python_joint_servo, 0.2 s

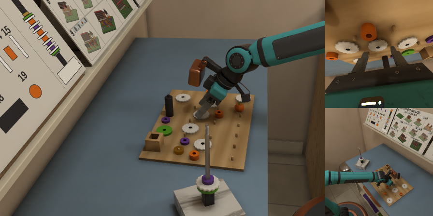R joints 17 -14 128 16 32 -26, 593 -127 859, 58 -2 -82, 4 100 0, 65. Camera 423 1002 1564, 22 -83 -52, -97 -22 -7
arm.servo_j([0.296, -0.241, 2.238, 0.285, 0.560, -0.457])
arm.gripper.move(0.065)

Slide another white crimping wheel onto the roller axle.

arm.servo_j([0.294, -0.233, 2.253, 0.287, 0.541, -0.462])
